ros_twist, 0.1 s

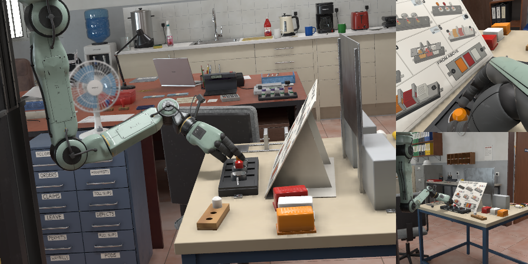R 600 102 62, 69 25 -68, 34 -94 -1, 15, tips 21 33 149, 20 81 150, 8 53 76, -13 52 68. Base. Camera 655 -1917 557, -8 98 -20, 99 7 -9

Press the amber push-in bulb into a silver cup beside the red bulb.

twist: {linear: {x: -0.001, y: -0.041, z: 0.106}, angular: {x: 0.00, y: 0.00, z: 0.00}}
gripper: {position: 0.024}
thumb: {thumb_x: -0.014, thumb_y: 0.002, thumb_z: -0.002}
index: {index_x: -0.003, index_y: -0.026, index_z: -0.007}
middle: {middle_x: 0.000, middle_y: 0.016, middle_z: 0.031}
ring: {ring_x: 0.000, ring_y: 0.005, ring_z: 0.019}
cmd_vel: {linear: {x: 0.000, y: 0.000}, angular: {z: 0.00}}
